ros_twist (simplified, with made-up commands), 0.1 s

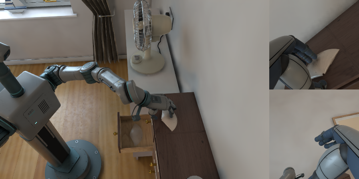R 289 -206 1550, 50 85 -15, 70 -30 64, 93, tips 15 -10 122, 21 103 119, 4 105 123, -13 105 119, -28 101 98. L 734 179 1292, 16 10 -98, -82 -54 -19, 51, tips 15 -15 122, 21 -81 123, 4 -81 123, -12 -81 119, -28 -83 106. Camera 835 -261 2050, -29 54 -79, 89 45 -2

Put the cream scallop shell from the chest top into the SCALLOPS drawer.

right_twist: {linear: {x: 0.000, y: 0.000, z: 0.000}, angular: {x: 0.00, y: 0.00, z: 0.00}}
right_gripper: {position: 0.093}
right_thumb: {thumb_x: 0.000, thumb_y: 0.000, thumb_z: 0.000}
right_index: {index_x: 0.000, index_y: 0.000, index_z: 0.000}
right_middle: {middle_x: 0.000, middle_y: 0.000, middle_z: 0.000}
right_ring: {ring_x: 0.000, ring_y: 0.000, ring_z: 0.000}
right_little: {little_x: 0.000, little_y: 0.000, little_z: 0.000}
left_twist: {linear: {x: 0.012, y: 0.002, z: -0.013}, angular: {x: -0.16, y: 0.21, z: 0.12}}
left_gripper: {position: 0.052}
left_thumb: {thumb_x: 0.002, thumb_y: 0.015, thumb_z: 0.003}
left_index: {index_x: 0.000, index_y: 0.000, index_z: 0.000}
left_middle: {middle_x: 0.000, middle_y: 0.000, middle_z: 0.000}
left_ring: {ring_x: 0.000, ring_y: 0.000, ring_z: 0.000}
left_little: {little_x: 0.000, little_y: 0.000, little_z: 0.000}
